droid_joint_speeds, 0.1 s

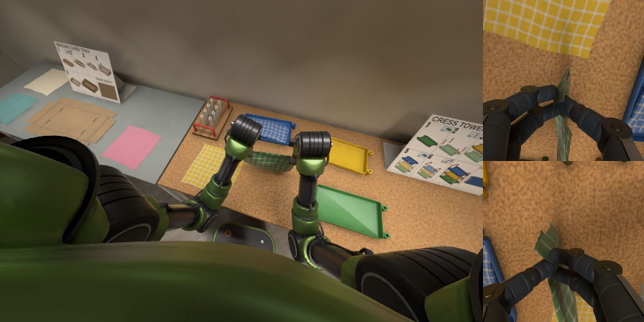R joints -19 5 137 -14 -103 -167, 447 -126 180, 0 0 -100, -100 5 0, 0, tips 0 -17 142, 12 -6 143, -12 -6 143. L joints -27 8 132 -17 -103 -163, 453 65 178, 0 0 -100, 100 -1 0, 0, tips 0 1 143, 12 -14 143, -12 -10 147. Torso joints 638. Base. Camera 95 14 775, 45 10 -89, 22 -97 0

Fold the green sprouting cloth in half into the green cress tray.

[-0.06, 0.21, -0.19, -0.04, -0.03, 0.03, 1.00, 0.000, 0.000, 0.000, 0.000, 0.000, 0.000, 0.000, 0.000, 0.000, 0.15, 0.11, -0.06, 0.04, 0.03, -0.11, 1.00, 0.000, 0.000, 0.000, 0.000, 0.000, 0.000, 0.000, 0.000, 0.000, 0.000, 0.000, 0.000, 0.00]
